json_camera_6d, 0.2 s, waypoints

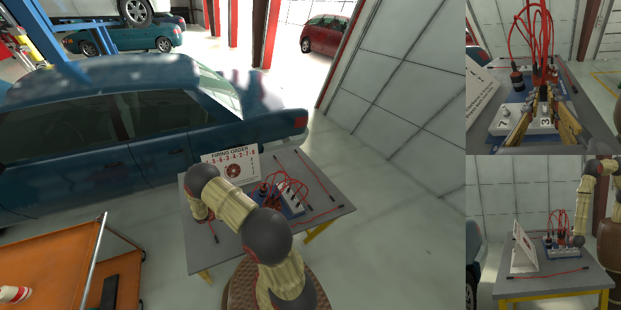R 85 316 925, 90 2 44, 31 68 -66, 17. Base. Camera 1009, 0 -70 -71
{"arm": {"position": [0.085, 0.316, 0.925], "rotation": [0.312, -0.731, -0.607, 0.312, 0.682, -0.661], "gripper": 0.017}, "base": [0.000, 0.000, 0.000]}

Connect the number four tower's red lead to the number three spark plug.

{"arm": {"position": [0.090, 0.320, 0.930], "rotation": [0.312, -0.731, -0.606, 0.312, 0.682, -0.662], "gripper": 0.000}, "base": [0.000, 0.000, 0.000]}
